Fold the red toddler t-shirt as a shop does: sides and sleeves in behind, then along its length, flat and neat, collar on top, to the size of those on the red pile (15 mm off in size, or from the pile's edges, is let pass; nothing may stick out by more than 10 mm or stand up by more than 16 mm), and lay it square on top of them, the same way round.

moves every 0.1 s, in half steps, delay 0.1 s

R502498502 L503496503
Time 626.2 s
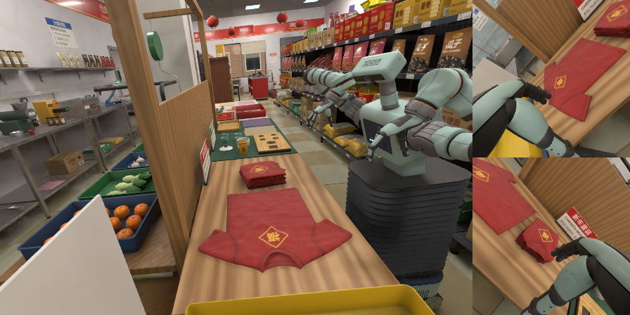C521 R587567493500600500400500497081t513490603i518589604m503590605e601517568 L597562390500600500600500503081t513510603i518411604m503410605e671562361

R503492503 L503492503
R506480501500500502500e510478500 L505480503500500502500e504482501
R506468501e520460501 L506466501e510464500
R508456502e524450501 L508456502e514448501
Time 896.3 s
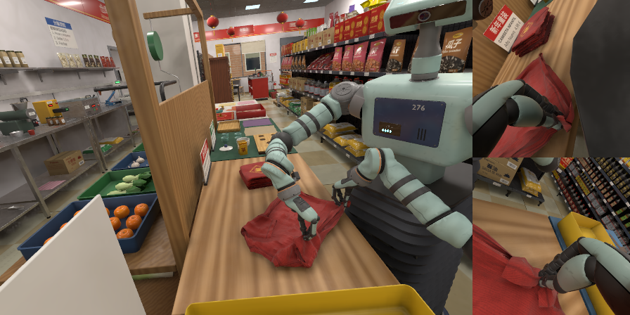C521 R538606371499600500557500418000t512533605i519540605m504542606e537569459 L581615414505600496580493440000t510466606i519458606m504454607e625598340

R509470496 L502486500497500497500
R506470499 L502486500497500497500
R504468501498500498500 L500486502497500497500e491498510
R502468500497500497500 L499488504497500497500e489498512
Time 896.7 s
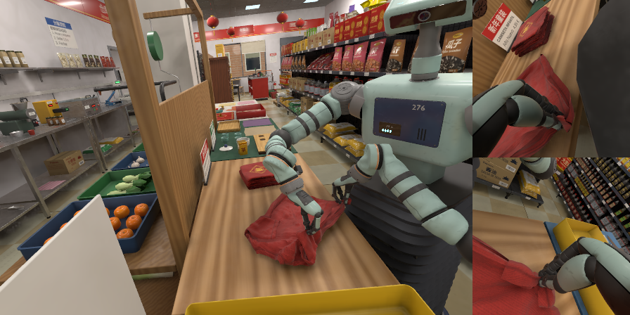C521 R539600370501600500557499418000t512533605i519540605m504542606e535566459 L581612414507600493580490440000t510466606i519458606m504454607e622597341

R502470502497500497500 L499488506497500497500
R503474503497500497500 L497488505497500497500
R502478502497500497500 L497492503
R502482500497500497500 L500494502498500498500
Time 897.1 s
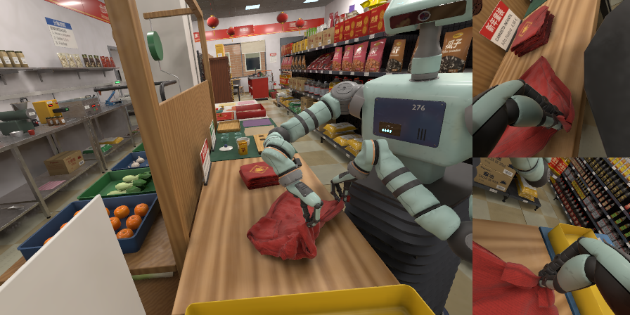C521 R539595371503600498557496418000t512533605i519540605m504542606e534564460 L580610415509599491579487440000t510466606i519458606m504454607e619596343

hold
hold
hold
hold
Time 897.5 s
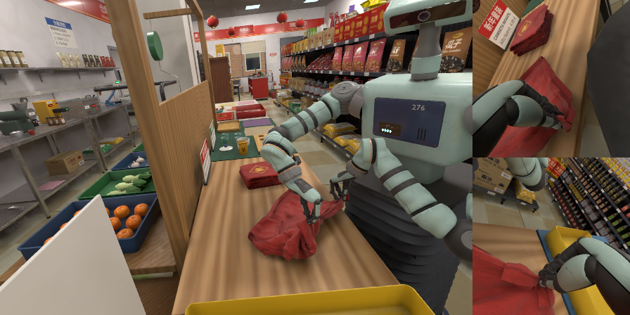C521 R539594371504600496557495418000t512533605i519540605m504542606e534564460 L580610415510599491579486440000t510466606i519458606m504454607e619596344

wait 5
R504502501
R504506499502500502500 L502498500
R505512495503500503500 L502500498502500502500
R508516494503500503500 L504502499
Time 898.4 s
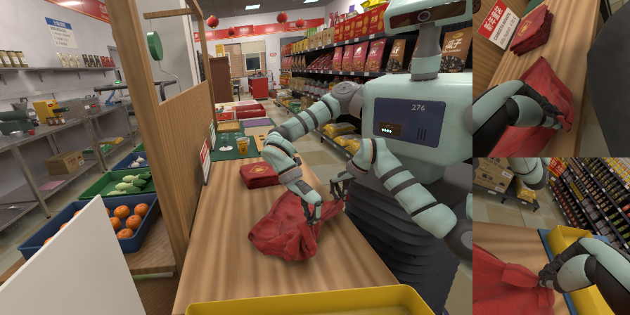C521 R539596370503600498557497418000t512533605i519540605m504542606e535565459 L580610415509599491579487440000t510466606i519458606m504454607e619596343

R510520492503500505500 L506502499503500503500
R510524492503500505500 L505502497
R508524494 L505502497502500502500
R505524495 L504502499
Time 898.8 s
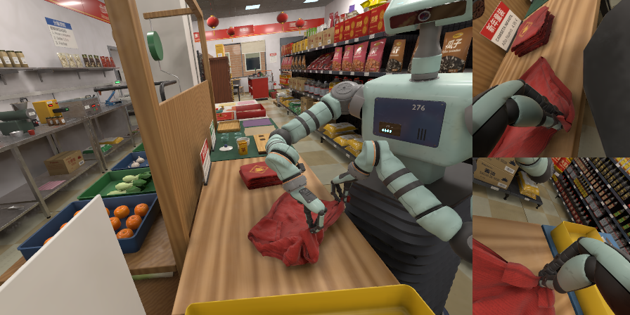C521 R541602368500600500557500418000t512533605i519540605m504542606e536567457 L581612414507599493579490440000t510466606i519458606m504454607e621597342

R507524495 L504502499502500502500
R507526495 L505502497
R505526495 L505502497
R505524495 L505502497502500500500
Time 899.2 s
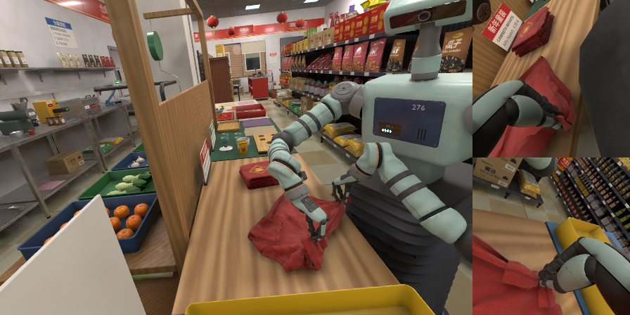C521 R542608367501600500557499418000t512533605i519540605m504542606e538570456 L581612414507600494580491440000t510466606i519458606m504454607e623598341

R503524497 L504504499
R503526497 L504504499
R502524498 L504502499
R502520500
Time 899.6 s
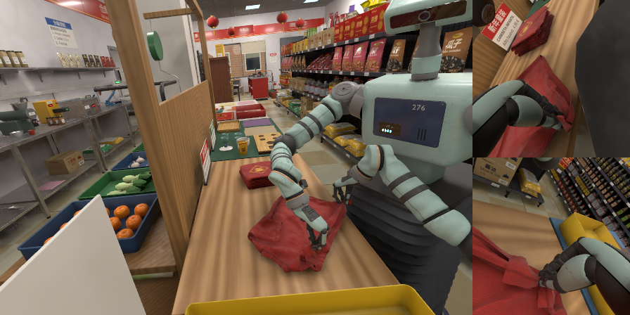C521 R542614367500600500557500418000t512533605i519540605m504542606e540573455 L582614413507600495580491440000t510466606i519458606m504454607e625598340

R502514500 L502500500
R502510500 L502500500
R502504500
hold
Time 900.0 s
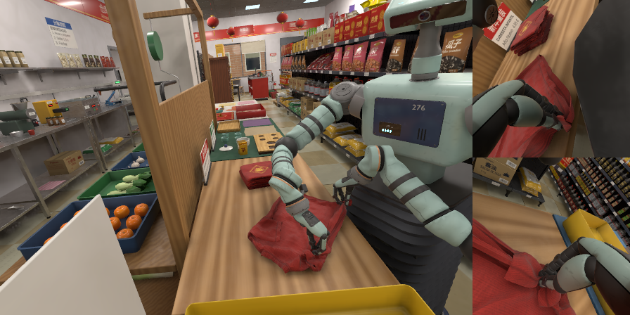C521 R542617367501600500557499418000t512533605i519540605m504542606e541575455 L582614413507600494580491440000t510466606i519458606m504454607e625598340

hold
R502494500
R500492502t503517493i498492496m500496497
R500490502t501501498i499507500m500509499
R500486502498500498500t501485500i500519502m500516500
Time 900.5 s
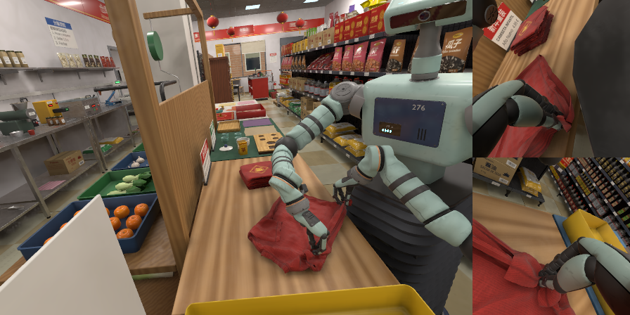C521 R542616367500600500557500418000t511533605i518541605m503542606e541574455 L582614413507600495580491440000t510466606i519458606m504454607e625598340

R500484502497500497500t502481500i500520501m500519500
R500484502t501482500i500519499m500516500
R500484502498500500500t500491500i500509499m500509500
R500482502498500498500
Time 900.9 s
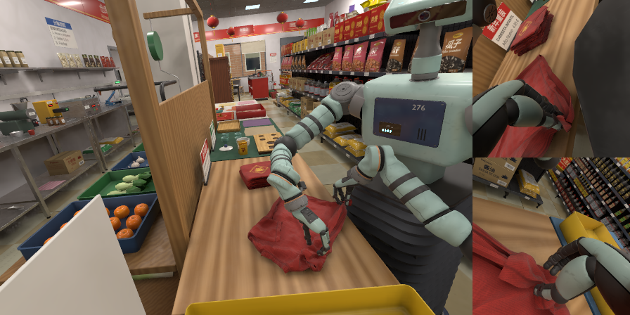C521 R541613367502600498557497418034t513516604i518562605m503562605e540573456 L582614413507600495580491440000t510466606i519458606m504454607e625598340

R500484502498500498500
R500486502
R500488500
R500490500
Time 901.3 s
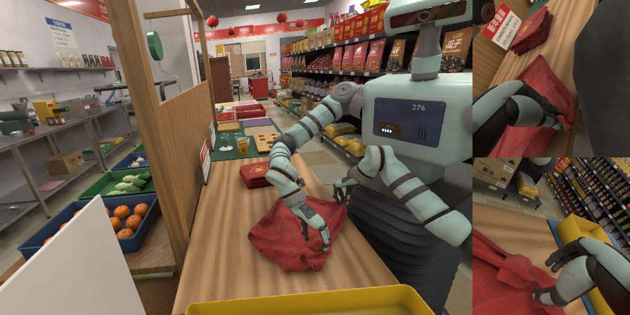C521 R541611367503600497557496418038t513514605i518564605m503564605e539572456 L582614413507600495580491440000t510466606i519458606m504454607e625598340

hold
hold
hold
R500502502498500498500t500496500i500505500m500505500
R497506503t500494500i500506500m500506500
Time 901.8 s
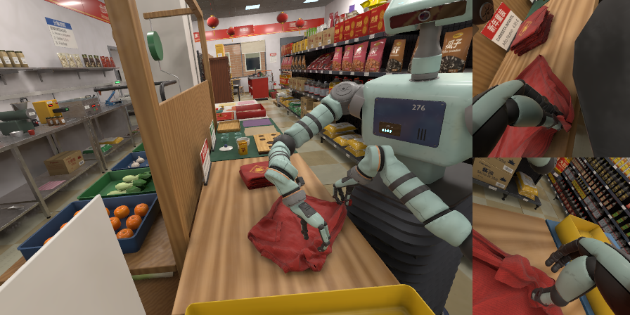C521 R540610367504600497557495418039t512513605i518565605m503565606e539572456 L582614413507600495580491440000t510466606i519458606m504454607e625598340

R495510503
R495516503
R498520502
R500520502
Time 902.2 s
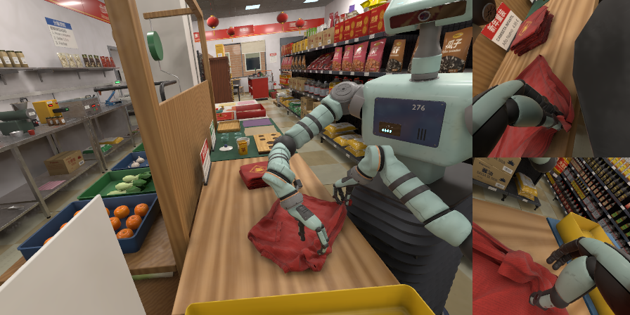C521 R539614368504600497557495418049t512509605i518570605m503570605e540574456 L582614413507600495580491440000t510466606i519458606m504454607e625598340

R502520502
R502518500
R502514500
R502510502
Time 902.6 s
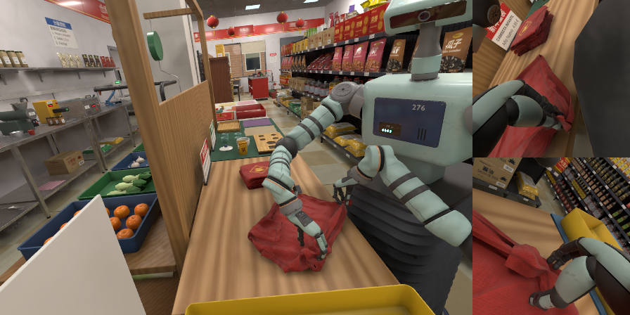C521 R539618368504600497557495418049t512508605i518570605m503570605e542576456 L582614413507600495580491440000t510466606i519458606m504454607e625598340

hold
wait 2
R502498500
R502500500
R502500498
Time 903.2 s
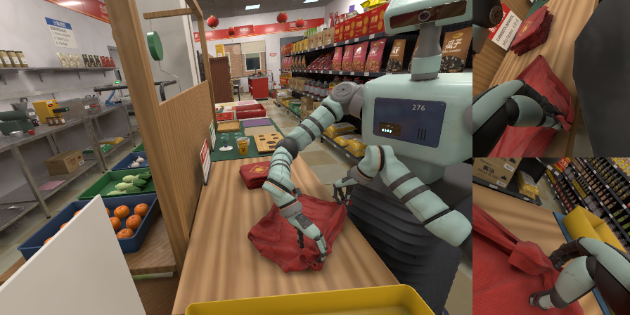C521 R539620368504600497557495418049t512508605i518570605m503570605e542576456 L582614413507600495580491440000t510466606i519458606m504454607e625598340

R502500498
R502500500
R502502500
hold
hold
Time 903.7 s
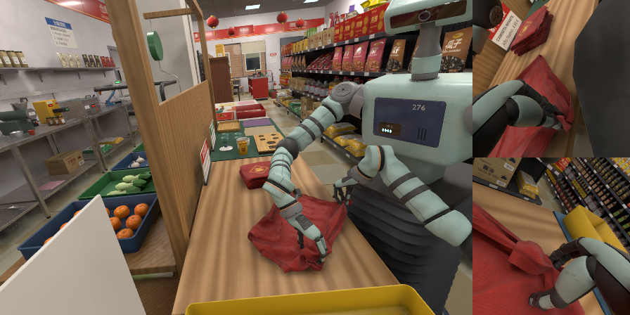C521 R539620368504600497557495418050t513508605i518570605m503570605e542576456 L582614413507600494580491440000t510466606i519458606m504454607e625598340

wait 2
R502502502m500501500
R502504500500500502500
R502504500502500502500
R502504500502500502500m501501500
hold
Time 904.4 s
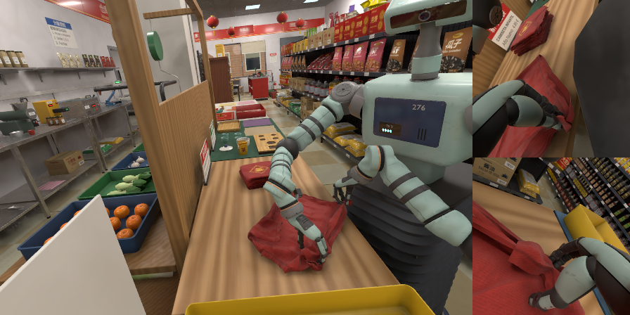C521 R539620367502600498557497418050t513508605i518570605m503571605e542576456 L582614413507600494580491440000t510466606i519458606m504454607e625598340

Rt501500500
Rt501500499m500501500
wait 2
Rt500501500
hold
Rt500495501i499506500m500506500
R504502499502500500500t500488501i499514500m500513500
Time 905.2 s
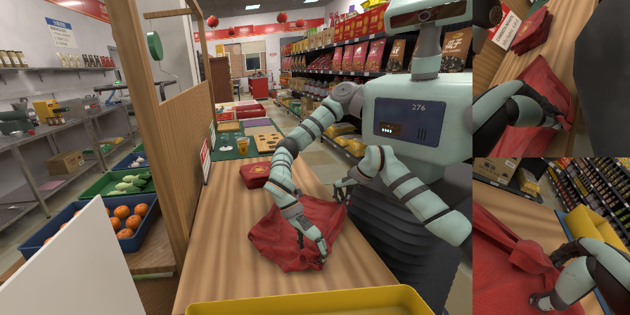C521 R539621367502600497557497418051t513507604i518570605m504571605e542576456 L582614413507600494580491440000t510466606i519458606m504454607e625598340

R505504497t500481498i500518498m500521499
R505504497t501478495i500512498m500522498
R505504497t501482494i500506499m500517498
R505502495500500500500i500502500m500502500
